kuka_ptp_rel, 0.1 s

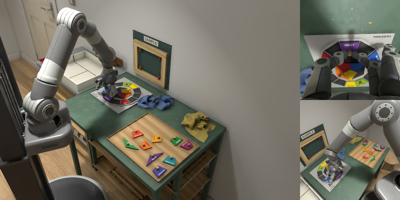R joints -31 32 14 111 -22 44 -71, 431 344 56, -1 2 -100, -35 94 2, 8, tips 0 -18 175, 30 106 172, 0 14 176, -30 102 174. Torso joints 721. Camera 187 -997 1009, 29 75 -60, 94 -35 2

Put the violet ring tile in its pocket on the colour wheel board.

PTP_REL {A1 -0.63, A2 0.33, A3 -0.48, A4 -0.27, A5 -0.36, A6 0.28, A7 0.84}
GRIP(0.0)
